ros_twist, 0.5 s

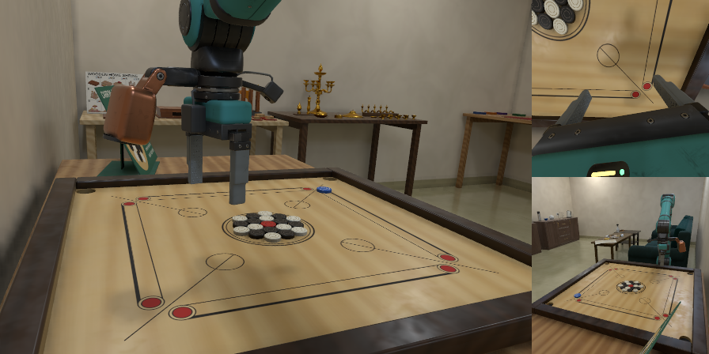R 659 89 140, 0 0 -100, -96 -29 0, 110. Base. Camera 107 215 289, 91 -34 -23, -33 -94 5

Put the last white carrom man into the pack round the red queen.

twist: {linear: {x: -0.002, y: 0.000, z: -0.001}, angular: {x: 0.00, y: 0.00, z: 0.00}}
gripper: {position: 0.110}
cmd_vel: {linear: {x: 0.000, y: 0.000}, angular: {z: 0.000}}
